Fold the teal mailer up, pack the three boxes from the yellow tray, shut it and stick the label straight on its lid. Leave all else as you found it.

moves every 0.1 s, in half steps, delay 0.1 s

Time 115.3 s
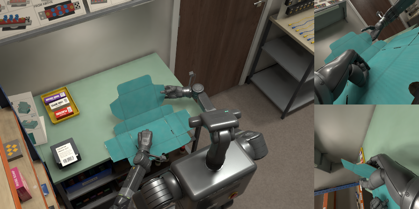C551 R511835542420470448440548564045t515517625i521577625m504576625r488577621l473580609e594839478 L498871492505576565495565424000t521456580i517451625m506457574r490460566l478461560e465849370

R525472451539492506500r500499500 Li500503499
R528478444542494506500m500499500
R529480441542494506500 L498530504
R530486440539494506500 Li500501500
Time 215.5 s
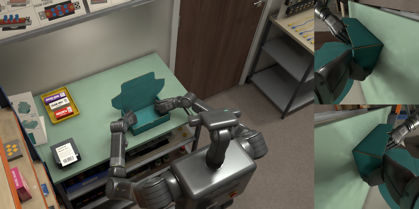C551 R513867542467565568416512447009t514534624i521557625m504559624r488554622l473556609e611837480 L464867515460570560412489454005t517463624i522442625m504443625r488445620l473445609e464841402

R502480496487492499500t500498500i500502500m500503500r500503500l500503500 L503480491502510496500t499502500i499498500m500498500r500498500l500497500
R501464494t500497500i500502500m500504500r500503500l500503500 L503464491t499501499i499498499m500497500r500497500l500496500
R502446492496498500500t500494500i500507500m500506500r500507500l500507500 L505446492t499506499i499495499m500494500r500493501l500493500
R510420482t500493500i500508500m500506501r500509500l500508500 L511422484t499511500i500490500m500490501r500489501l498487500
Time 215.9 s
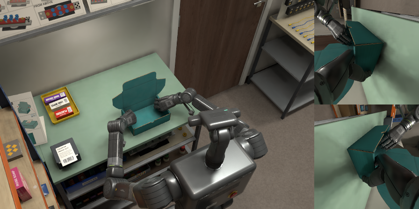C551 R513859541465570563418509444019t514530624i521562625m504564624r488560621l472562609e610834483 L465860514464570562410491458014t515468623i521438625m504439624r488440621l473439609e462839401

R521404470498502501500i500507500r500510500l500508500e523486509 L517408470499500498500t499509501i500492501m500492501r500490501l499489500
R538422473490510506500m500503501r500507500l500508500 L511422465496494491500t500505501l500492500
R550452485480518510500t501499500i500502500r500504500l500505500 L498450468493486481500i500499500r500497500
R558478498473524513500 L487472473489480472500
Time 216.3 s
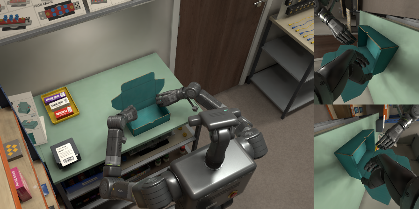C551 R519847537466572560414503448027t514526624i521568625m504568625r488568622l472570609e617833483 L466847508466573559411495455028t515475624i521432626m504432625r488432622l472430609e458837400

R559482503471526514500 L485478476488478470500
R559484503471528514500 L484480475487478468500
R560482502471528514500 L484478475487478468500
R559482500471528514500 L483478473487478468500
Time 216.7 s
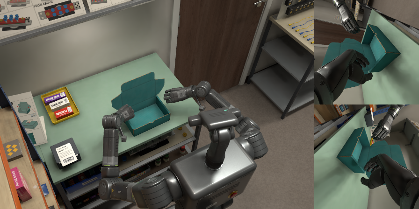C551 R531844537469580552407486466028t515526624i521568625m504568625r487569622l472571609e625834480 L463844503475584548419509442028t515475624i521432625m504432625r487431621l472429609e457837399

R559482500472528516500 L483480473488478470500
R560482502472528516500 L483480473488478470500
R560482502471528514500 L481480474488478470500
R560482502471528514500 L484480475488478470500
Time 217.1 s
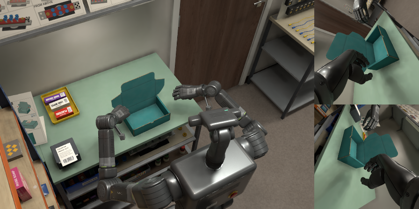C551 R543841537469586540405470490028t515526624i521568625m504568625r487569622l472571609e634834476 L460840498488592537433520428028t515475624i521432625m504432625r487431621l472429609e456836398

R559484500471528514500 L481482474488478470500
R560484502471528514500 L483482473488478470500
R560482502471528514500 L481482474487478468500e499502498
R560482502473526513500 L483482473485478469500e499502498
